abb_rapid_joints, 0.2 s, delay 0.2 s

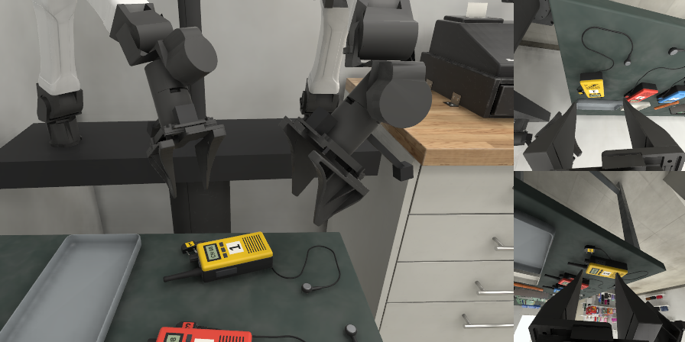R joints 49 18 107 24 102 21, 359 8 94, 50 24 -83, -42 91 2, 52. L joints 5 23 96 49 50 -68, 448 190 109, 10 -65 -75, 98 20 -4, 75. Camera 885 62 393, -88 10 -46, 10 99 2
T_ROB_R: MoveAbsJ [48.6,17.5,106.8,23.9,102.2,20.5], vmax, fine, tool0;
T_ROB_R: g_MoveTo 51.9;
T_ROB_L: MoveAbsJ [4.8,22.5,96.3,49.4,50.2,-68.3], vmax, fine, tool0;
T_ROB_L: g_MoveTo 74.6;

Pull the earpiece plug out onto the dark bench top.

T_ROB_R: MoveAbsJ [49.6,14.3,107.0,28.9,102.9,21.7], vmax, fine, tool0;
